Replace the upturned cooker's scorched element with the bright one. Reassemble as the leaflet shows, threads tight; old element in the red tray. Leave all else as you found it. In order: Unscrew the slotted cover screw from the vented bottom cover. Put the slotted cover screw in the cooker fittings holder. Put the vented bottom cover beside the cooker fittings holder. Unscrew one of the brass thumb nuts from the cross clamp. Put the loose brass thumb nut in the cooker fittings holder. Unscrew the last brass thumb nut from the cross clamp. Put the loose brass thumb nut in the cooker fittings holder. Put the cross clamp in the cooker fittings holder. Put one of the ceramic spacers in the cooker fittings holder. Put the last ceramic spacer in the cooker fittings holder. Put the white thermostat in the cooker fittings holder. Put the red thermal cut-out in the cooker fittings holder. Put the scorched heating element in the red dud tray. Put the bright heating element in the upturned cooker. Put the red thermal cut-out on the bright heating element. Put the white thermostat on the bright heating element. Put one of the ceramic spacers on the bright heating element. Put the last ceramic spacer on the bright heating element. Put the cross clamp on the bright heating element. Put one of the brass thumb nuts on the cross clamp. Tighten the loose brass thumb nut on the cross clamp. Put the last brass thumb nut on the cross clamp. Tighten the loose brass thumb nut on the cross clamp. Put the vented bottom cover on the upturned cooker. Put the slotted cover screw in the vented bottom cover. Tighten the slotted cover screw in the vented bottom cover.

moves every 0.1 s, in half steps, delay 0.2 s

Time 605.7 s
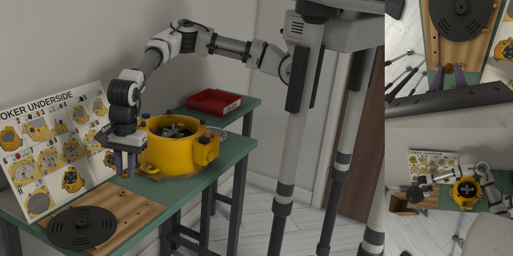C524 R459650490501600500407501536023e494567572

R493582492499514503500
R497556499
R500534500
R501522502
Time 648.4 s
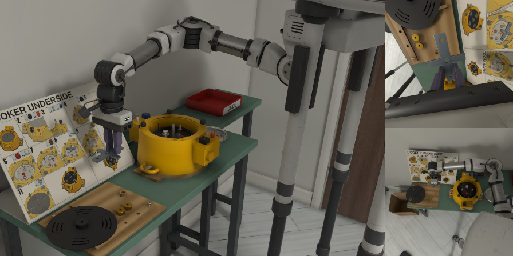C524 R446649514501600501416500555020e498571585

R494598497
R498568501
R499542503
R499526503
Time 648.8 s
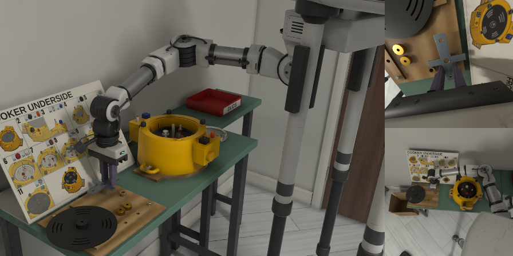C524 R444668512501600501416500555020e496581581

hold
R500504500
hold
R500500500
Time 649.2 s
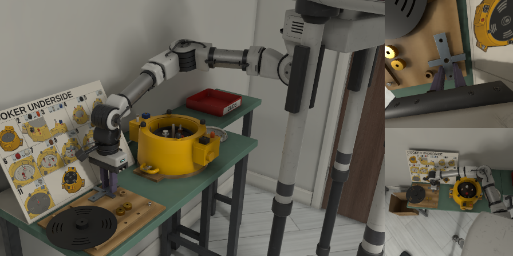C524 R444673513500600501416500555020e495584581

hold
R500502500
hold
hold
R500504500500500500511
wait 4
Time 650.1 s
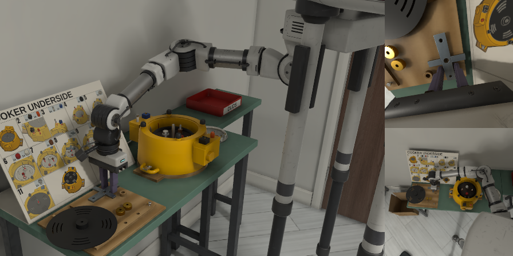C524 R444673513500600501416500555031e495585581

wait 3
R502482499
R503458498
R505426504
R512410514500500500491
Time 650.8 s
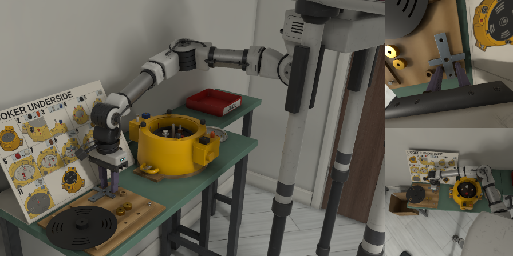C524 R444669513500600500416500555031e496582581

R526400529
R542402546
R557418565
R566436577
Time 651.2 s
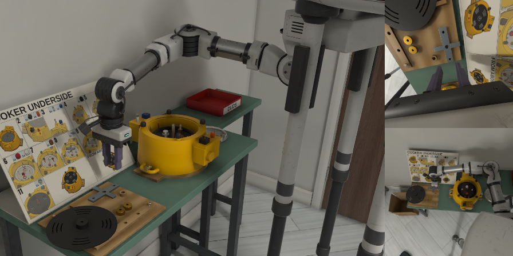C524 R448652517500600500416500555027e498574587

R574456587
R578468590
R580480593501500497500
R580488593
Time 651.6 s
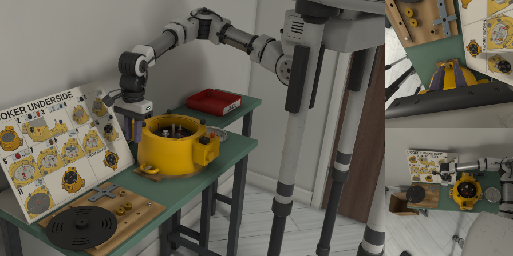C524 R464638535499600500416499555022e514561609

R576504590
R569520583
R547534556
R525538528
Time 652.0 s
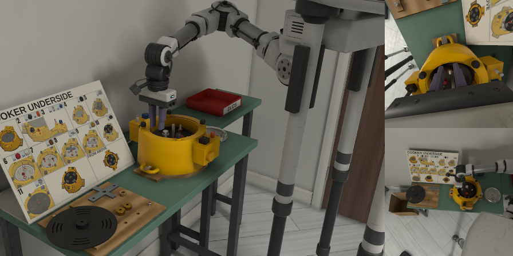C524 R480638554499600500416499555022e532558624

R508526509
R502510503
hold
R500500500
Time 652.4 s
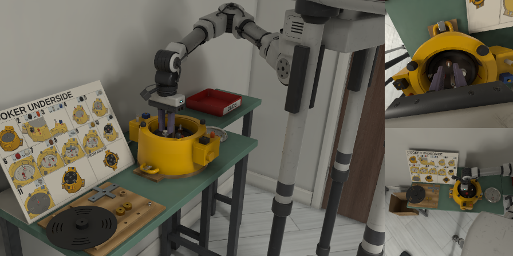C524 R483643557500600500416500555022e535560627

hold
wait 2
R498516501
R498532501
R500536500
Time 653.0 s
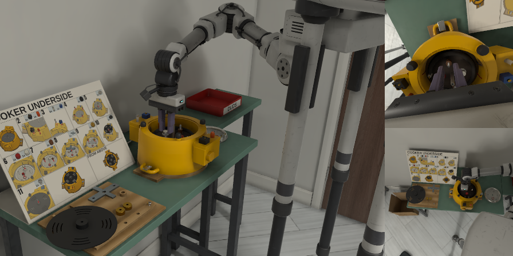C524 R483643557500600500416500555022e535560627

R500530500
R500518500
R500506500
hold
